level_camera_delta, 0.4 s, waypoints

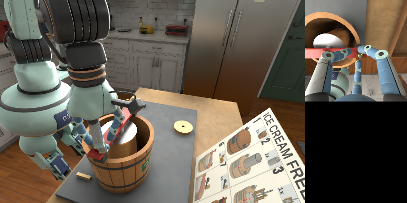R -110 270 262, 0 100 1, -75 0 -67, 29, tips 0 -21 147, 20 2 146, -19 18 147. Base. Camera 499, 1 53 85, 100 -2 0

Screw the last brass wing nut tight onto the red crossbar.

R496495502500457500517t500491500i507529501m495484496
